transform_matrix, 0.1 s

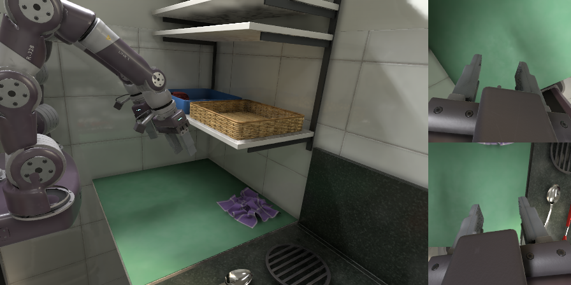R 429 -185 1136, 42 -9 -90, 24 -95 21, 53. L 420 30 1134, 37 -6 -93, -64 -74 -21, 51. Base. Camera 100 -836 1415, 53 79 -33, 84 -54 6
right matrix: 0.875 0.240 0.419 0.429 0.304 -0.948 -0.091 -0.185 0.376 0.207 -0.903 1.136; gripper: 0.053
left matrix: 0.672 -0.644 0.367 0.420 -0.674 -0.737 -0.060 0.030 0.309 -0.207 -0.928 1.134; gripper: 0.051
base: 0.000 0.000 0.000

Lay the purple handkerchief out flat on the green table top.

right matrix: 0.934 0.035 0.357 0.431 0.069 -0.994 -0.083 -0.230 0.352 0.102 -0.931 1.108; gripper: 0.050
left matrix: 0.774 -0.552 0.312 0.422 -0.552 -0.828 -0.095 0.000 0.311 -0.098 -0.945 1.106
